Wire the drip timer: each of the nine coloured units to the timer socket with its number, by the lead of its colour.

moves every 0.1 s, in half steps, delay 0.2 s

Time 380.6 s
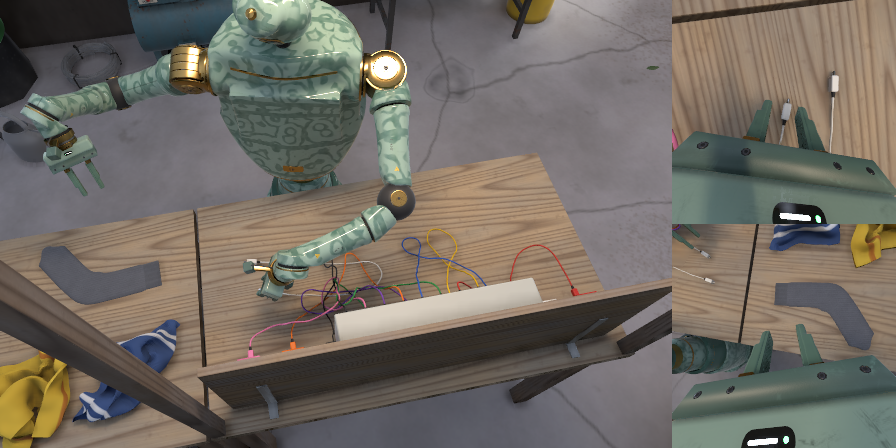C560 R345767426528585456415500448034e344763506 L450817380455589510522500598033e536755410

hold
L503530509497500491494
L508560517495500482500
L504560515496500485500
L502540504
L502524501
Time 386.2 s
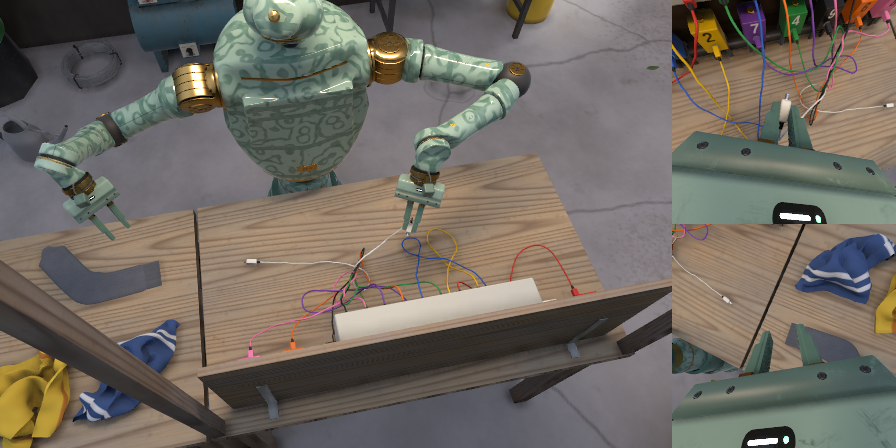C560 R368767395538585464432500427034e346763473 L546777402482582446405500531013e609728481

L576472463506474499500
L595472453508472498500
L605476448508470498500
L608482445507470497500
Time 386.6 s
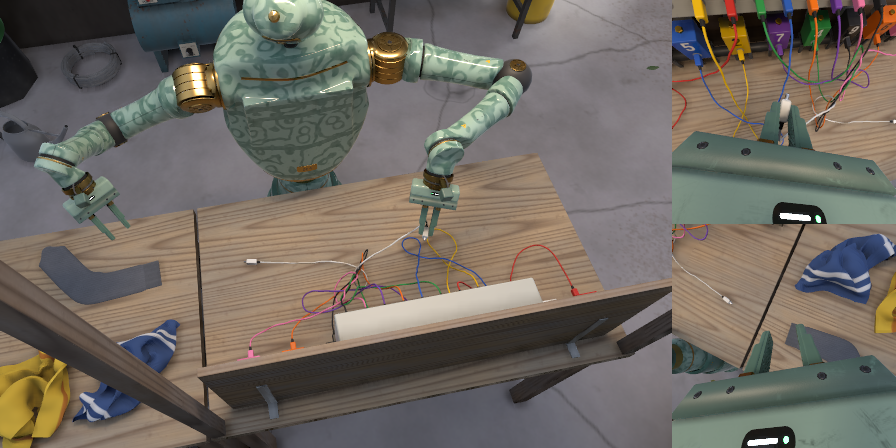C560 R368767395538585464432500427034e347763473 L558773396490584447401499517013e609726481

L608492445506470499500
L604504447506470499500
L587530443506472499500
L562550441506476499500
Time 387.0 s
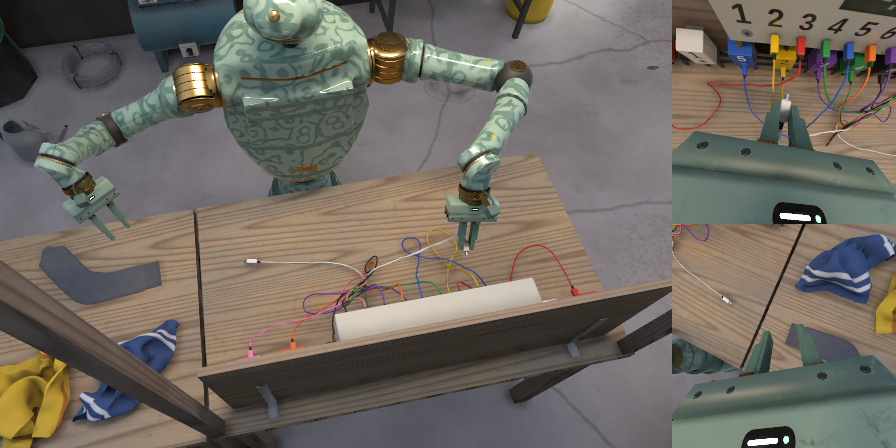C560 R368767395538585464432500427034e347763473 L584770383503587452400499493013e608725477

L536546447503484499500
L516532462e486506464
L505518479498498499500
L502508489
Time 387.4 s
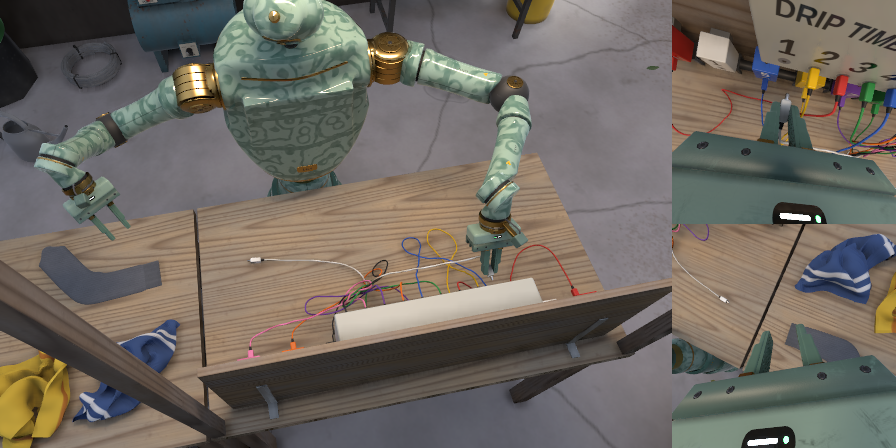C560 R368767395538585464432500427034e346763473 L593779373508589455402499481013e606727469

L501504496
hold
hold
hold
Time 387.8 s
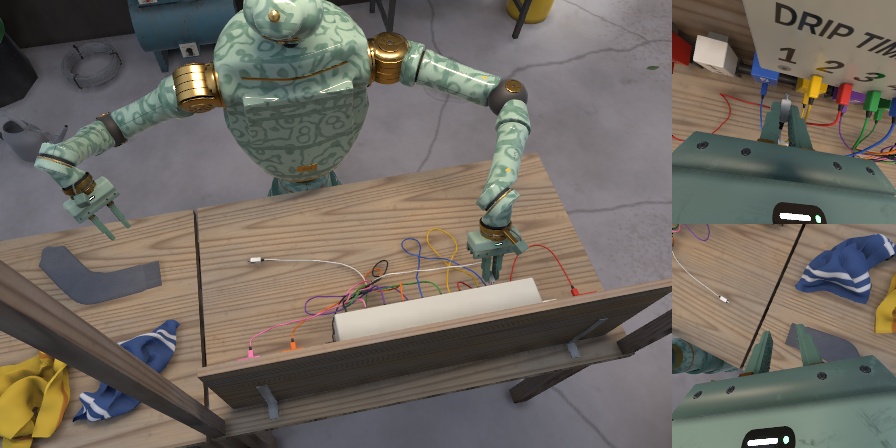C560 R368767395538585464432500427034e347763473 L593781371509589455402500480013e604728466

hold
L507500490
L515500479
L517500475498498499500
L517500475
L512502479
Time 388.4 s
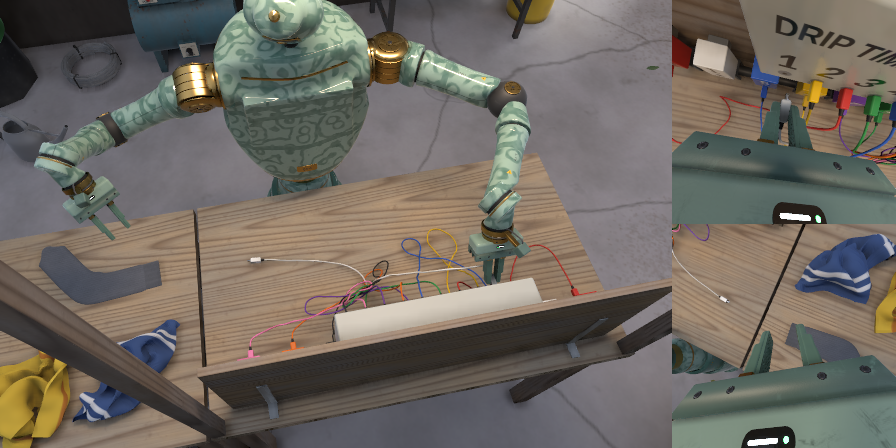C560 R368767395538585464432500427034e347763473 L595781368509589455402500480013e603728463

L508504481
L505502479
L506498477
L503500478
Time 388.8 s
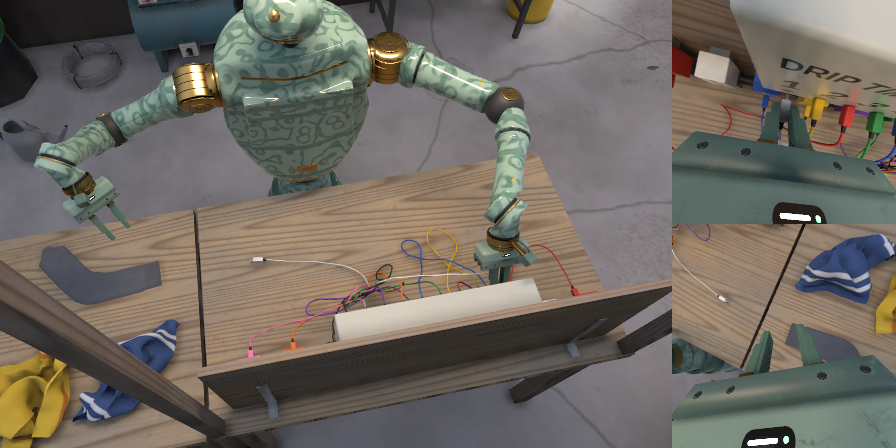C560 R368767395538585464432500427034e347763473 L597781363509588454402500480013e601729460

L504500476
hold
hold
L501500496
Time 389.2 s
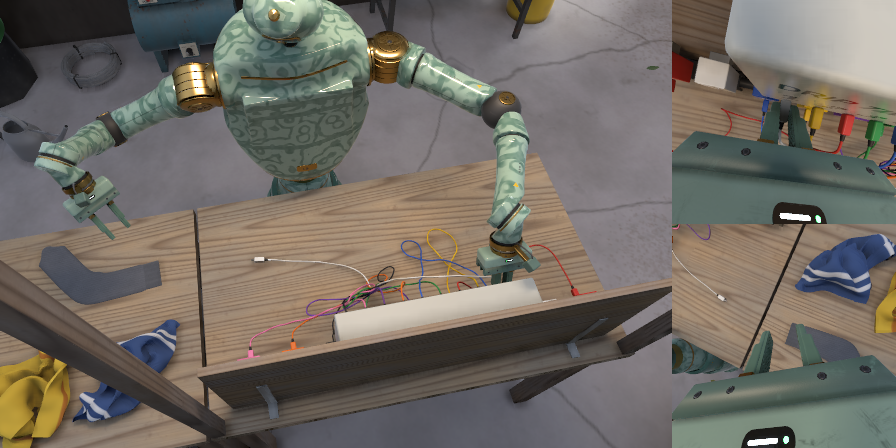C560 R368767396539585464432500427034e347763473 L598781361509589456402500480013e599729456

L498500506
L497500508
hold
hold
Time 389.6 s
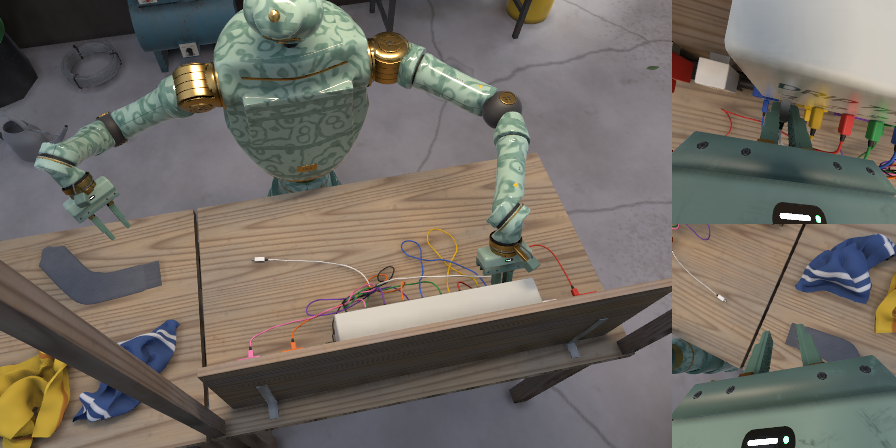C560 R369767395538585464431500427034e347763473 L598781361510588454402500479012e601729458

hold
L499498502500500500500
hold
hold
hold
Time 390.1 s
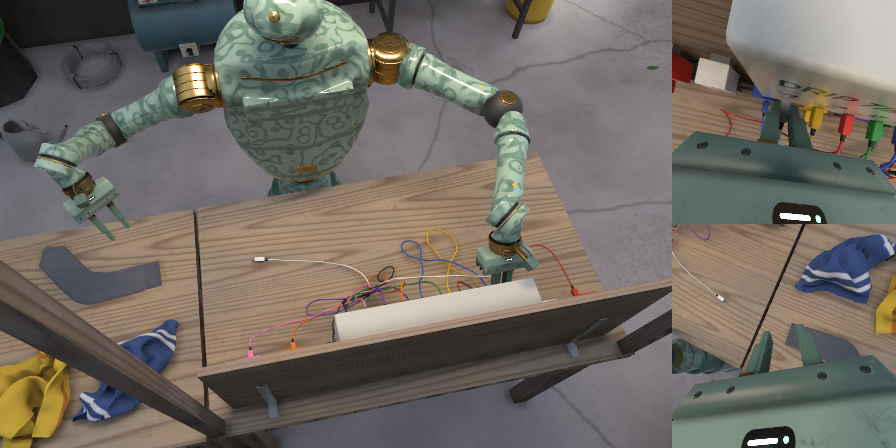C560 R368767395538585464431500427034e346763473 L598781361510588454402500479012e600729458

L499498502
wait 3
L501498503500500500515
hold
hold
L500500500
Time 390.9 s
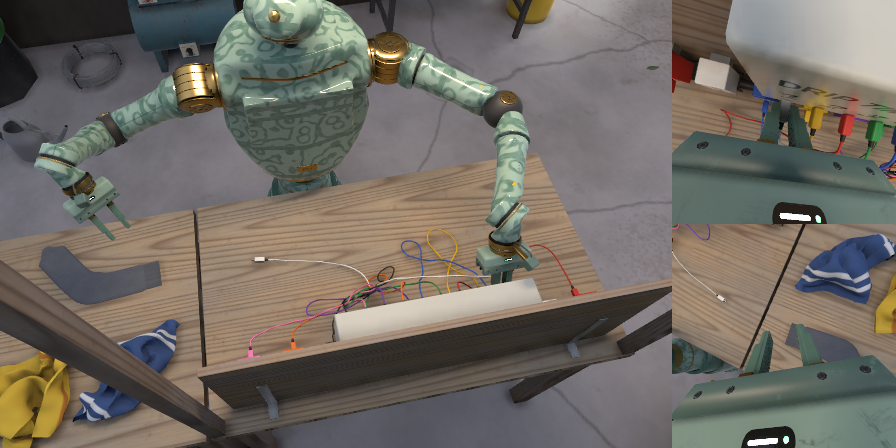C560 R368767395538585464432500427034e347763473 L598781361510588454402500479028e600729458

hold
L497488508
L495470521
L481452535500506500500
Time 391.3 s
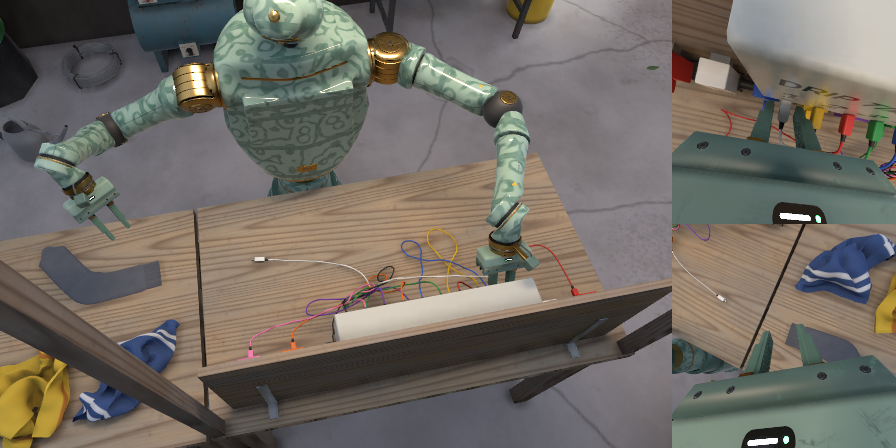C560 R368767395538585464432500427034e347763473 L598781362510588454402500479027e601729459

L457442546500514500500
L425452546500522500500
L396476538499532502506
L379494531499538502500
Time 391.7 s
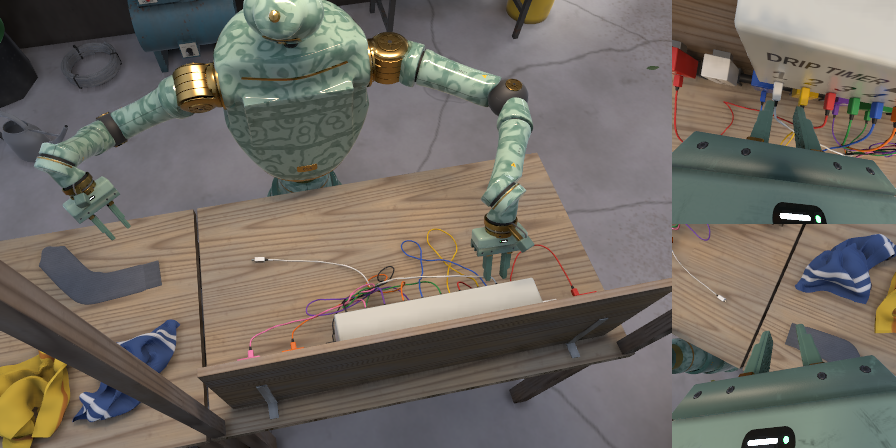C560 R369767395538585464432500427034e347763473 L589770370506588452401501488027e604725466

L376502529499538502500
L376506529497536501500
L375510531497536501500e490500479
L372512531499536502500
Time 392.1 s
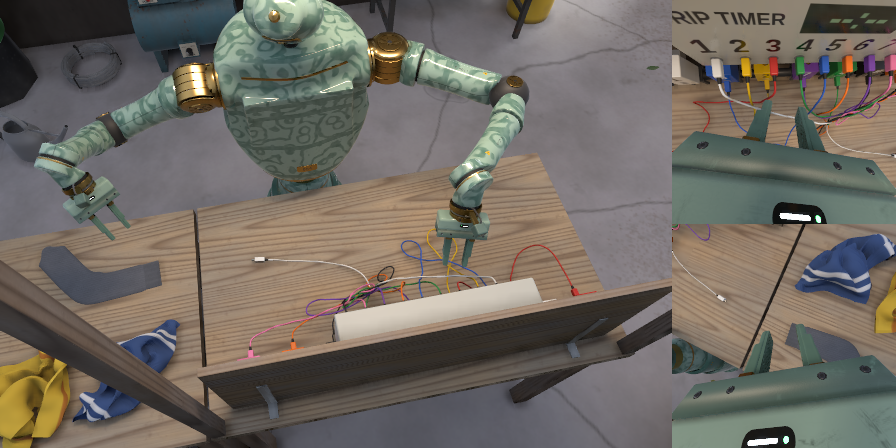C560 R368767395538585464432500427034e347763473 L564770376493587451401500514033e604726465

L373512530499536502500
L376516529499536502500
L376518532499536502500
L379520531499536502500
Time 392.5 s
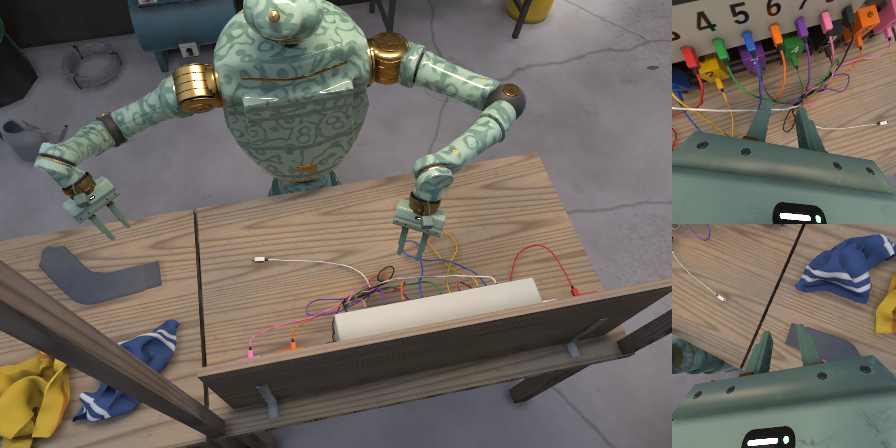C560 R368767395538585464432500427034e346763473 L537773383480586453408500540033e600727458

L378522530498536503500
L379526529498534503500
L380528530499534502500
L380530530499534502500
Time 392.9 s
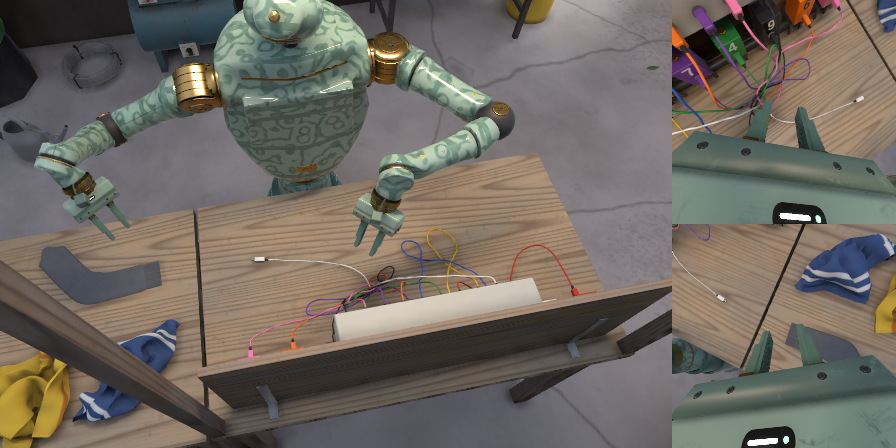C560 R368767395538585464432500427034e346763473 L512778389468585459421500562033e592731447

L383530529498534503500
L383534529498534503500
L384536528498534503500
L383540529498536503500
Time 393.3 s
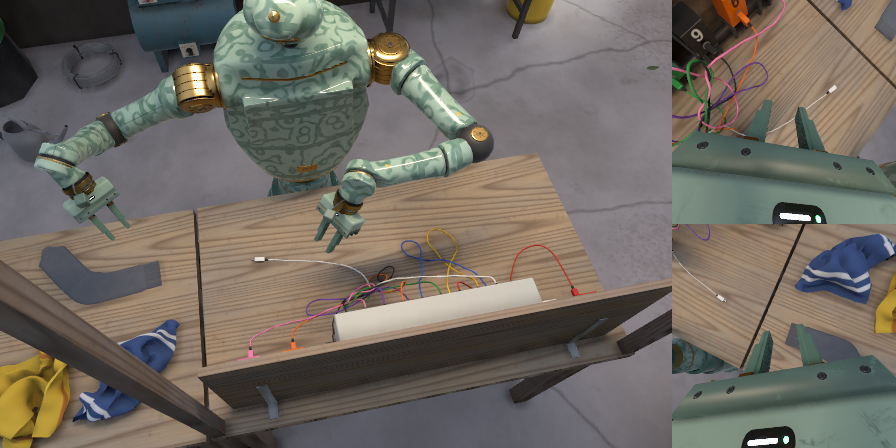C560 R368767395538585464432500427034e346763473 L489783394458585466437500578033e582736438

L389544528498536503500
L392552528499536502500
L395562525499536502500
L408574522498538503500
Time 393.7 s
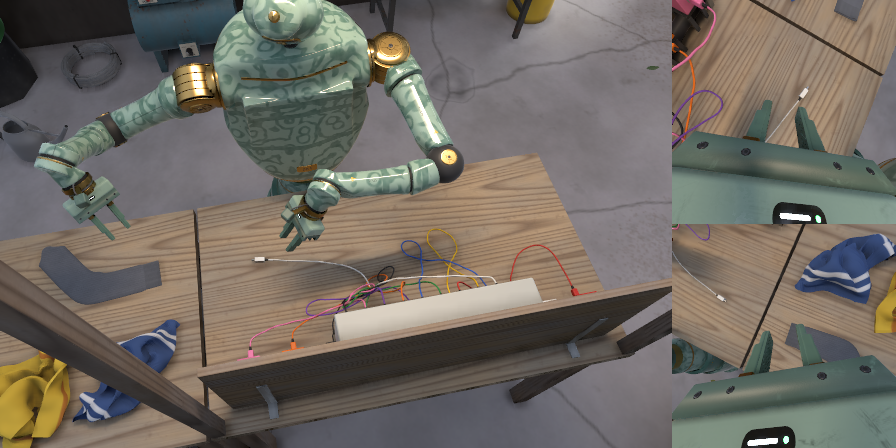C560 R368767395538585464432500427034e346763473 L462794401449583480463499593033e560746427

L423586517499538504500
L448578513499530504500
L473560508499522502500
L492540502497514501500
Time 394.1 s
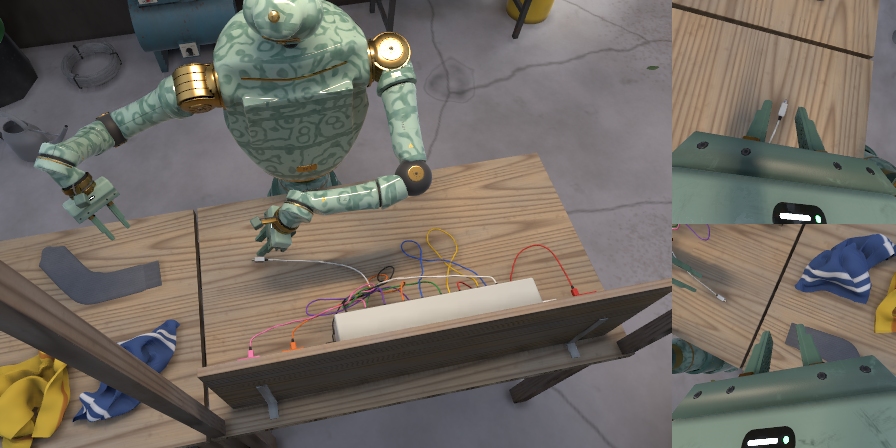C560 R368767395538585464432500427034e346763473 L445811405443582494488499599033e545757427

L498522499499508502500
L500510500
hold
L500500500
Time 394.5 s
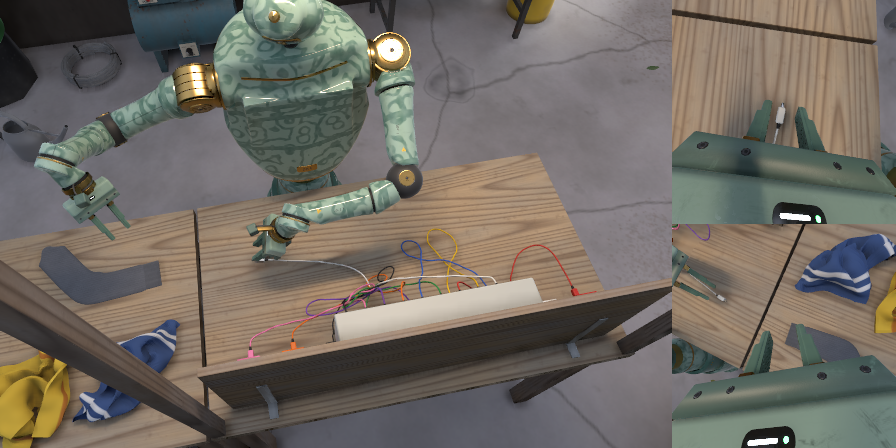C560 R368767395538585464432500427034e346763473 L443817406442582498496499600033e543761429

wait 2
L502502501500500500494
L503518502
L505538503498502499500
L505550503
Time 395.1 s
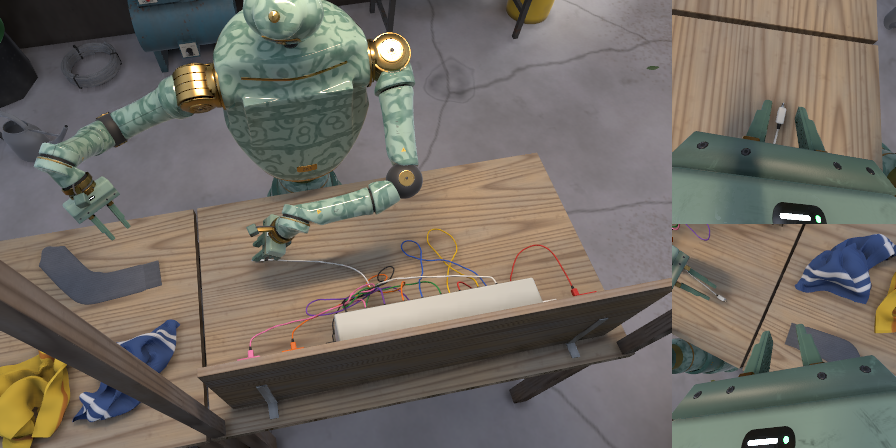C560 R368767395538585464432500427034e346763473 L443817406442582498496499600028e543762429

L503552502
L503540502
L502522501
L500512500
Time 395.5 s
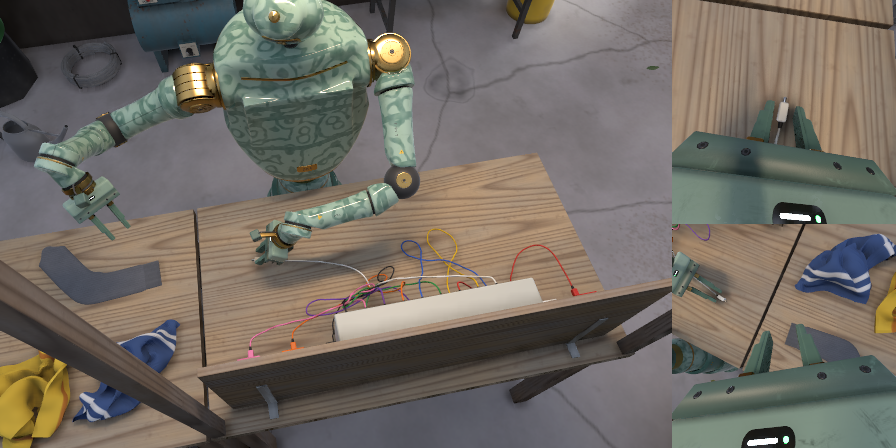C560 R368767395538585464432500427034e346763473 L444828406443582498497500600027e541767432

hold
L500502500
L502500501500500500472
hold
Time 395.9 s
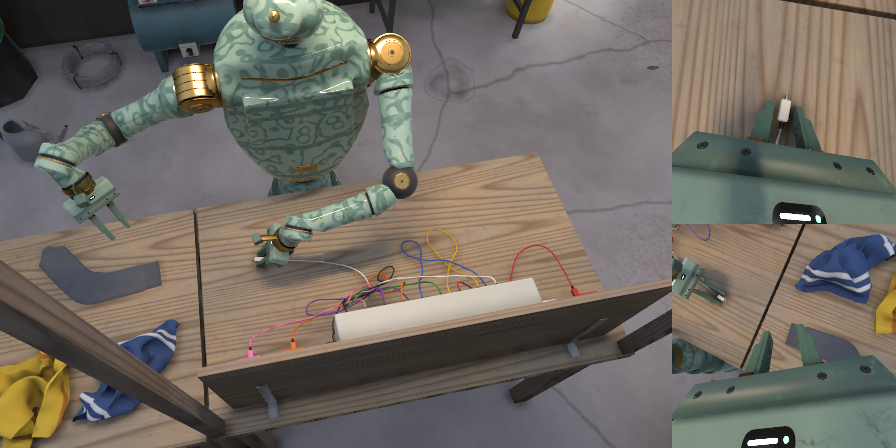C560 R368767395538585464432500427034e346763473 L444830406443582498497500600027e541768433

hold
hold
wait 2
L509478501
L522454500499498497500
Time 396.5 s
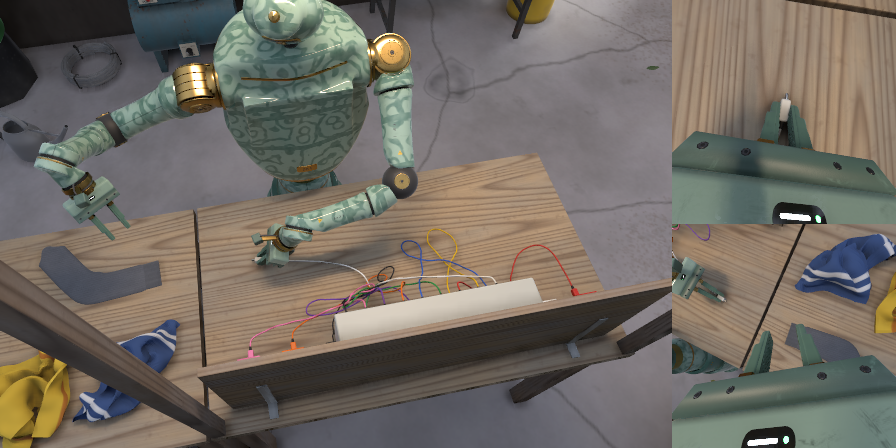C560 R368767395538585464432500427034e346763473 L444830407443582498497500600012e541768433

L542430495499494494500
L562416491501488491500e559434477
L581412485502482487500
L595420482501476484500
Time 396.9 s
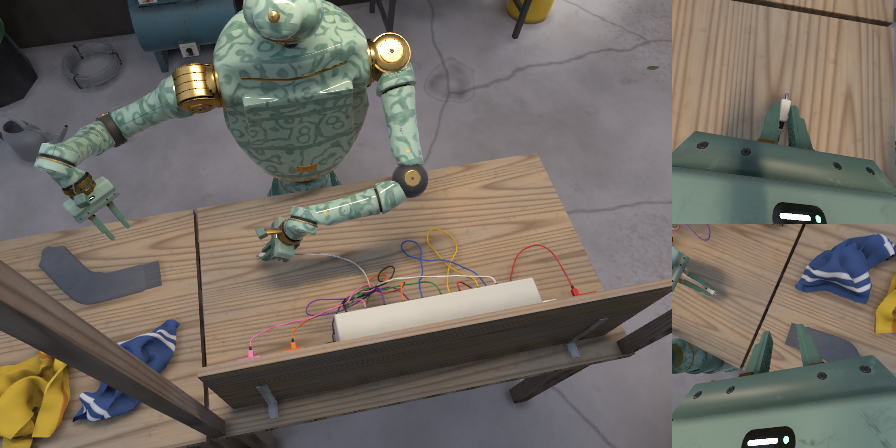C560 R368767395538585464432500427034e346763473 L453817405446584495491501600012e550759429

L603430481503474485500
L611438479503472485500
L617448481503472488500
L623454480502472489500
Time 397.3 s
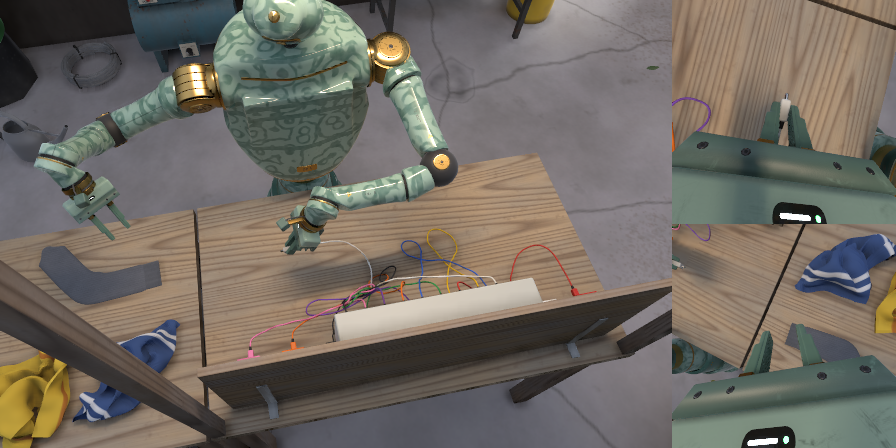C560 R368767395539585464432500427034e346763473 L474801401457589486473502596012e566744429

L623462483504472491500
L624468481504472491500
L626476482505472493500
L629478484503472495500
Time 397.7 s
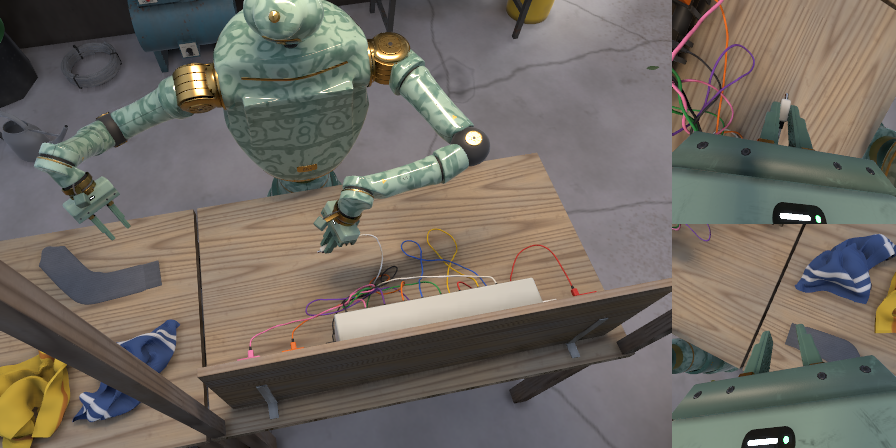C560 R368767395539585464432500427034e347763473 L500793397467592480454503589012e583734438

L630480487502472497500
L627480488502472497500
L629480489502470497500
L629482491499470497500
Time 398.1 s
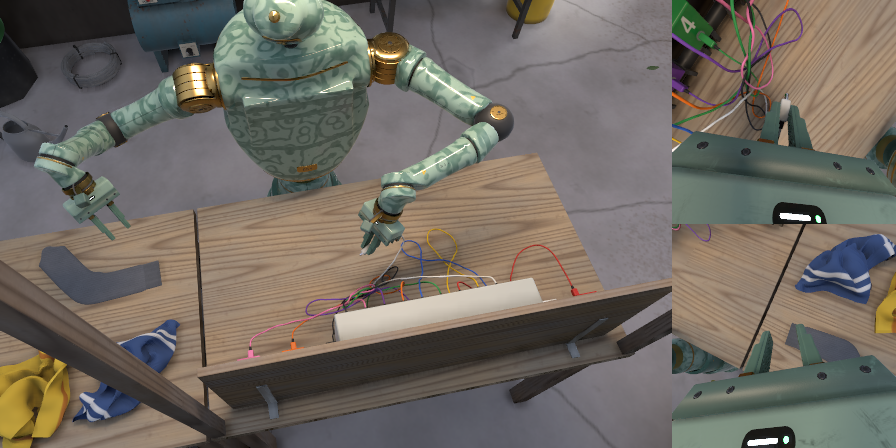C560 R368767395539585464432500427034e346763473 L527788394473593475436502577012e597730453

L630482494498470499500
L627480495500470500500
L629480496499468502500
L628480500497468501500
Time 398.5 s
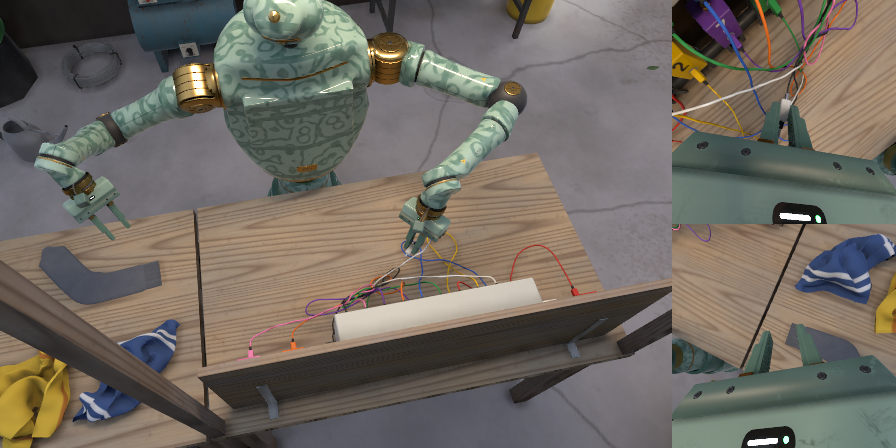C560 R368767395538585464432500427034e346763473 L551785392479593471423503563012e604728465

L629480503496468502500
L629482506493466503500e514488558
L626488506493464503500
L627492509492464502500
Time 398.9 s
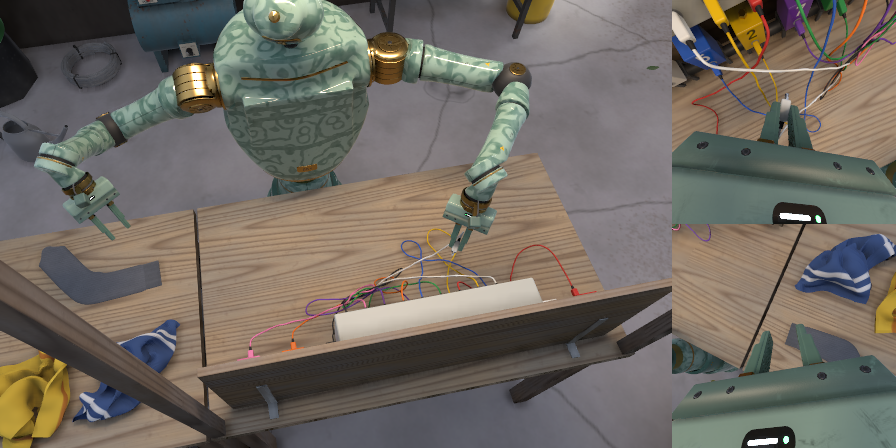C560 R368767395538585464432500427034e346763473 L579781392485592464410502543012e609727479

L627506512489462502500
L624522514486460503500
L609552514484460501500
L586576508483462500500
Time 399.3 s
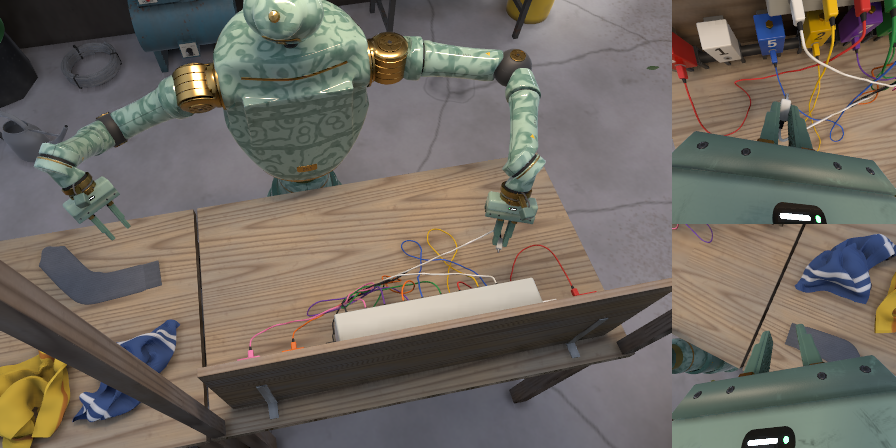C560 R368767395538585464432500427034e347763473 L609782395495588454401501513012e611726492

L565592486484466501500
L546592461487472501500
L532584442493480500500
L522572433497486498500e483530415
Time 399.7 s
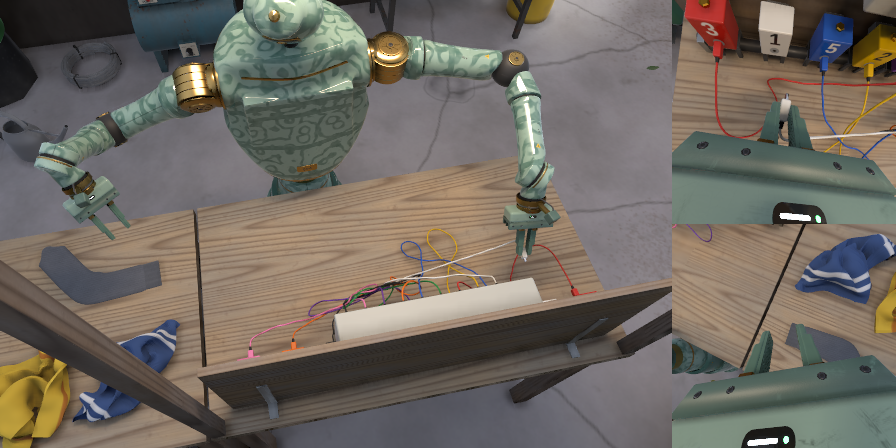C560 R368767395538585464432500427034e346763473 L623797393506584445401500490012e611730493

L513552441497492498500
L508532457498496499500
L503518475500498500500
L500510486
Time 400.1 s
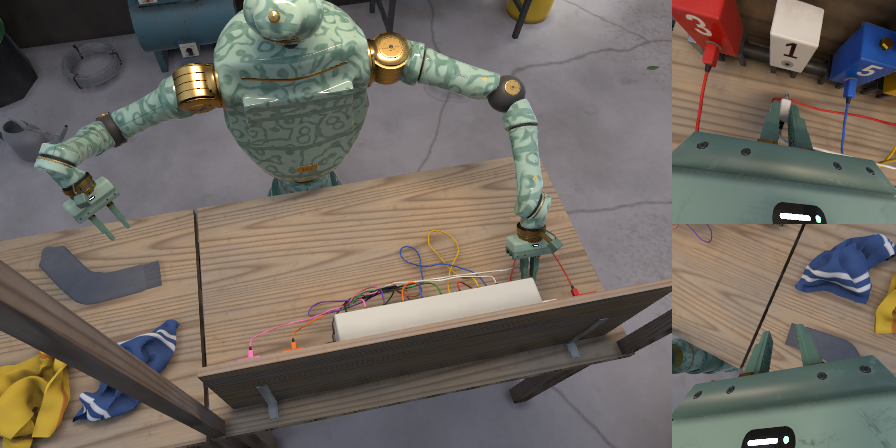C560 R368767395538585464432500427034e346763473 L628812380511582444402500480012e607737476

hold
L499500497
hold
hold
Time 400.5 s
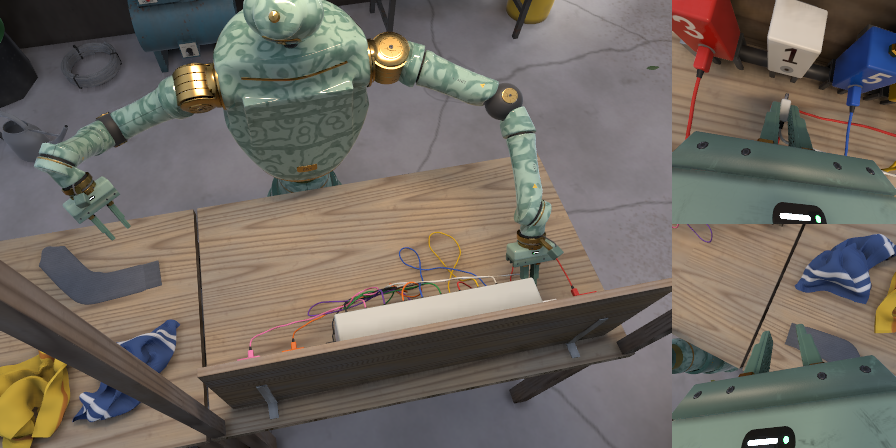C560 R368767395538585464432500427034e346763473 L628813378512582444402500480012e606738473

hold
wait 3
L498500499
hold
hold
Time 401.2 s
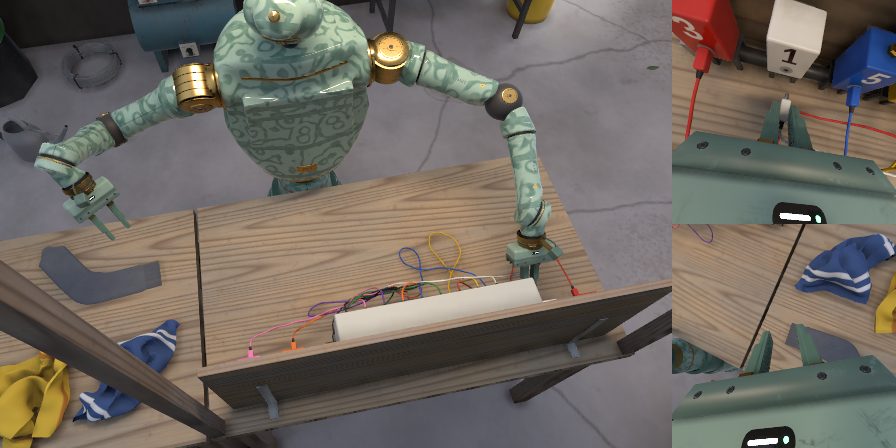C560 R368767395538585464432500427034e346763473 L628813378512582444402500480012e606738473

hold
hold
L507498490
L515498479
L516500472
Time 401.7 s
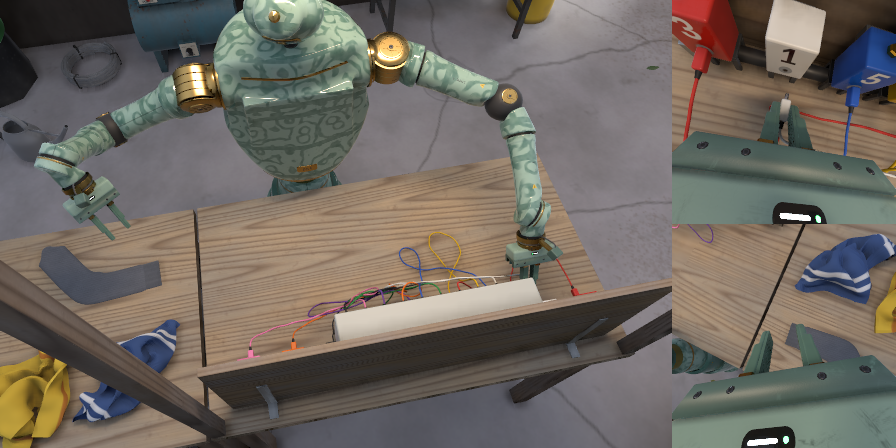C560 R368767395538585464432500427034e346763473 L628813377512582444402500480012e606739472

L515502474
L511502476
L509504480499498497500
L507502478
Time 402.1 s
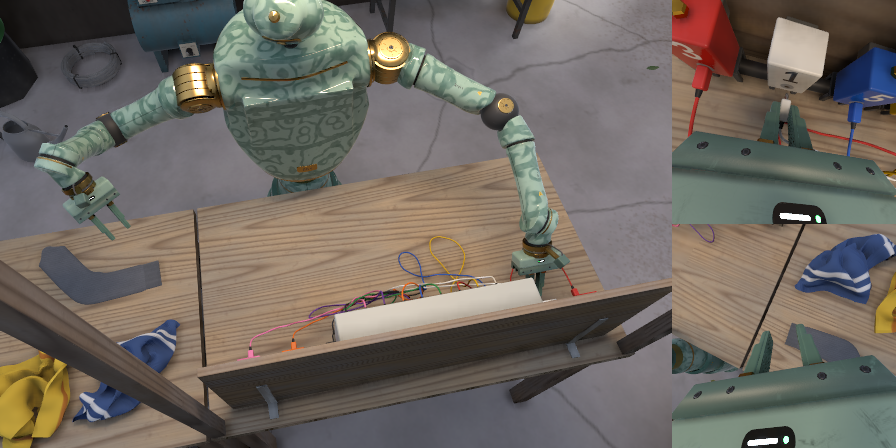C560 R368767395538585464432500427034e346763473 L631813371511582444402500480012e602741465

L505498479
L506500477500500500500
L507500476
L505500482
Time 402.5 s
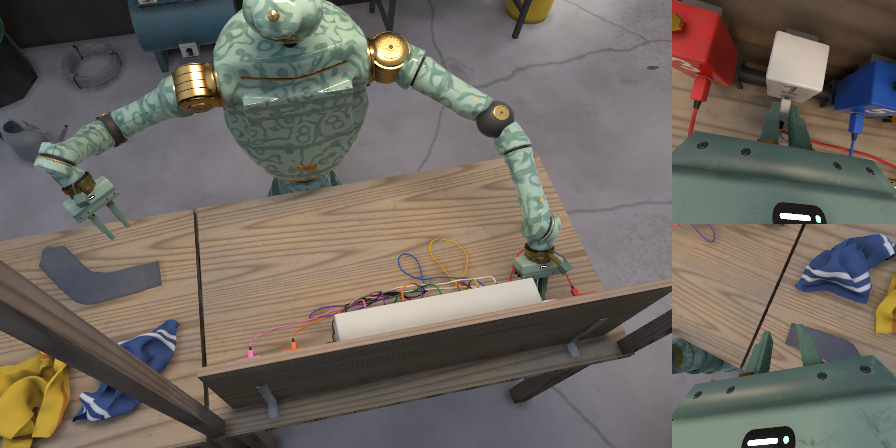C560 R368767395538585464432500427034e346763473 L632813368512582444402501480012e599743461

hold
L503500495
L501500506
L498500506
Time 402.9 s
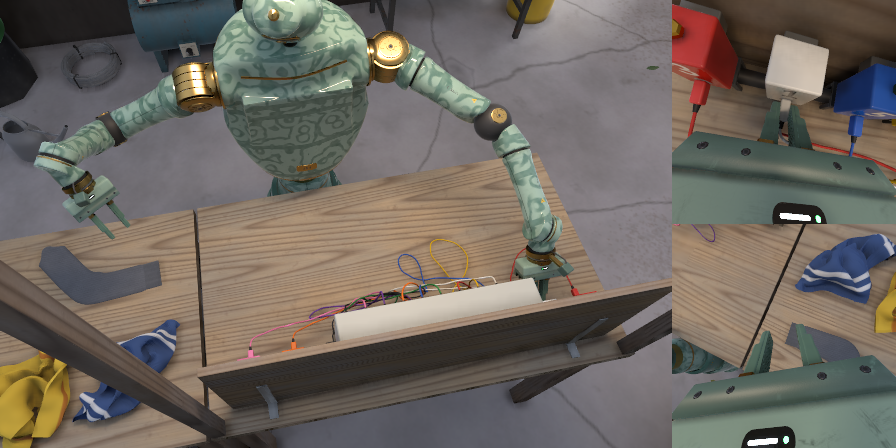C560 R368767395538585464432500427034e346763473 L632813368512582445402500480012e599743460

L498500506
hold
L498500503
hold
hold
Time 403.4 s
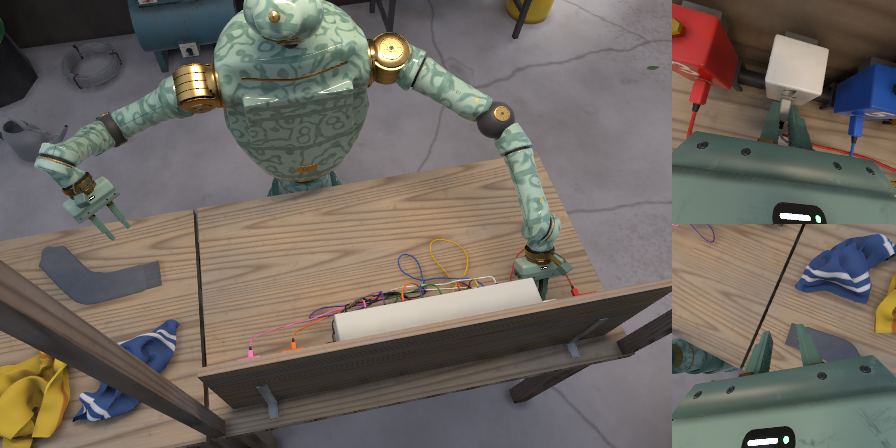C560 R368767395538585464431500427034e346763473 L632813368513581443402501479012e600742462

L501498503500500500500
hold
L501498503
hold
L501498503500500500515
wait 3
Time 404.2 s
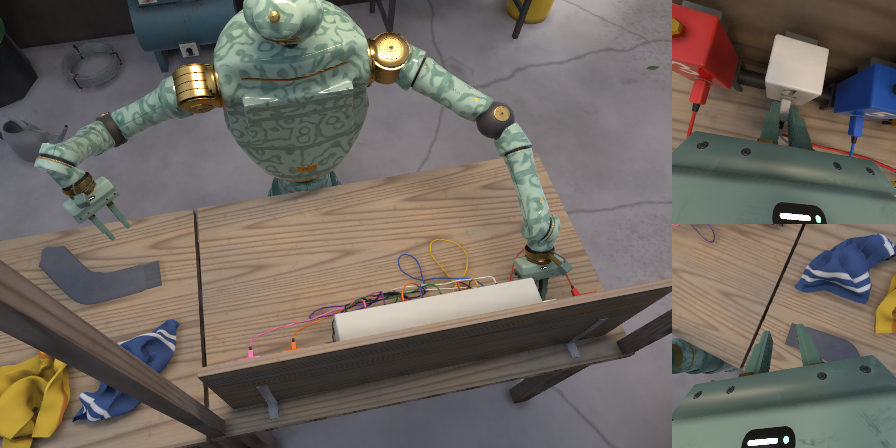C560 R368767395538585464432500427034e346763473 L632813368513581443402501479024e600743462

L498494506
L496478517502500501500
L495460533
L492442548
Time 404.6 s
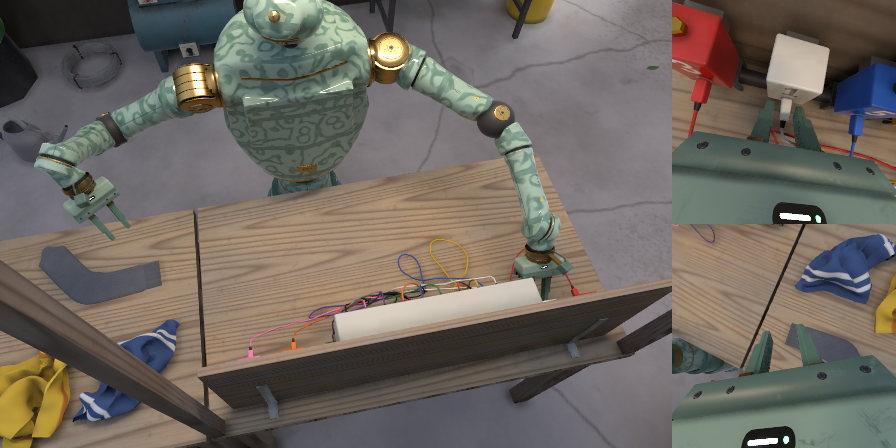C560 R368767395538585464432500427034e346763473 L632813369513581443402501479027e601742463

L488432557
L486428570
L484428576502502501506
L483424578
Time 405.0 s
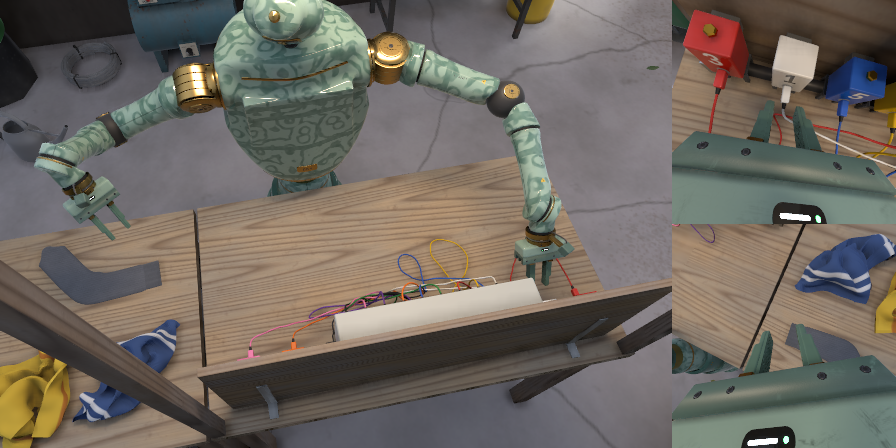C560 R368767395538585464432500427034e346763473 L630800379513582444402501479027e609733480

L481414570503500502500
L478402550508500503500
L468410543511500502500
L451456558512502503500
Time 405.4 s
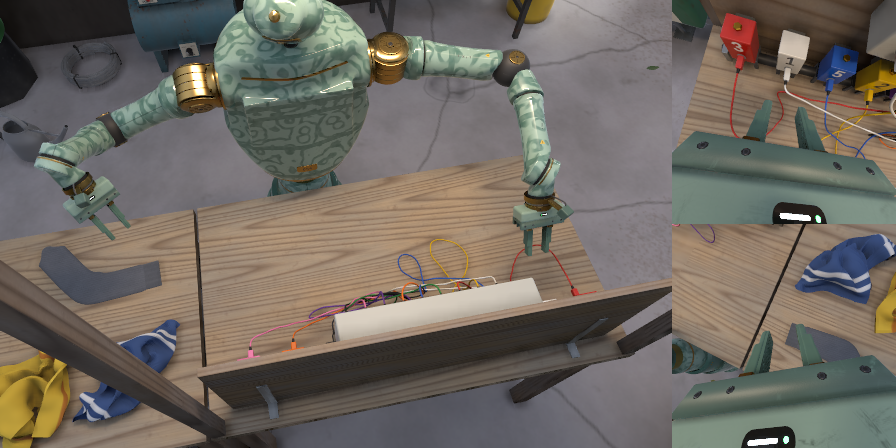C560 R369767395538585464432500427034e346763473 L627786393512582445402501479033e611728494

L440500570512502503500
L449520560508500503500
L466520540506500502500
L480516523
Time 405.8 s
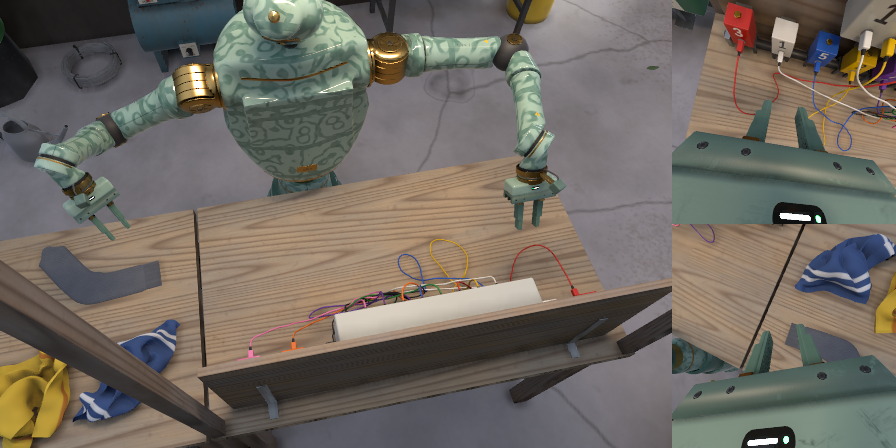C560 R368767395538585464432500427034e346763473 L617775405511586451402501480033e611725504

L490508510
L497504505502500501500
hold
hold
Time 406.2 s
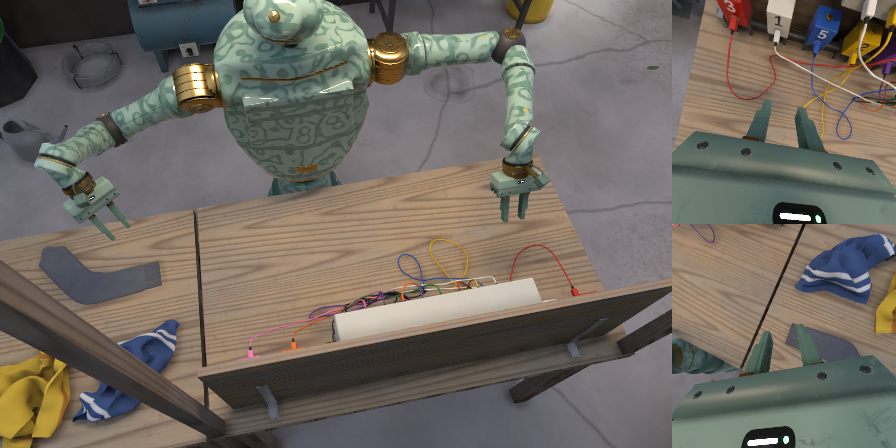C560 R368767395538585464432500427034e346763473 L612778411510588453402501479033e610725508

L500498500
hold
hold
hold
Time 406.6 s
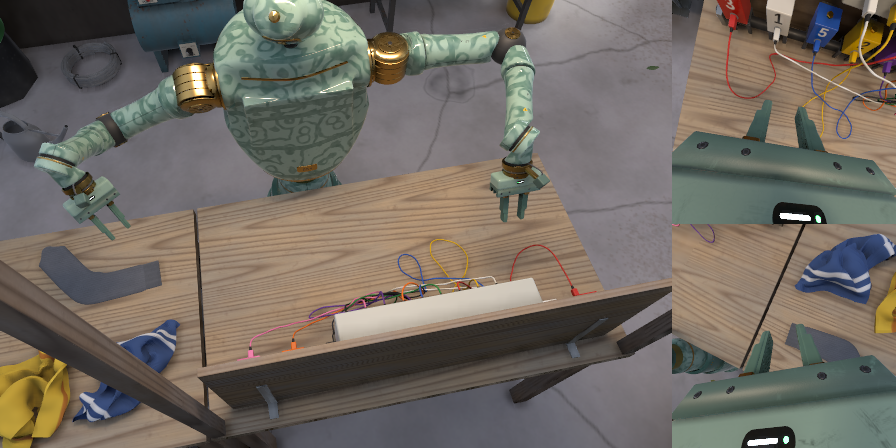C560 R368767395538585464432500427034e346763473 L612778411510588454402500480033e610725508

hold
hold
hold
hold
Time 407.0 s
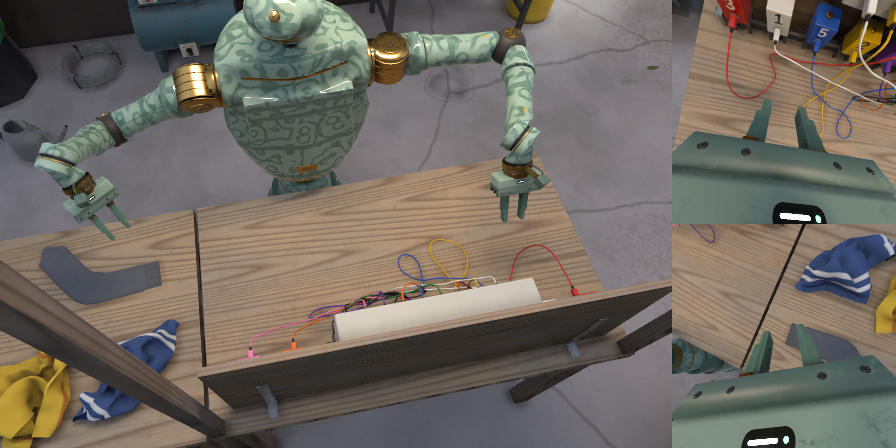C560 R368767395538585464432500427034e346763473 L612778411510588454402500480033e610725508

done
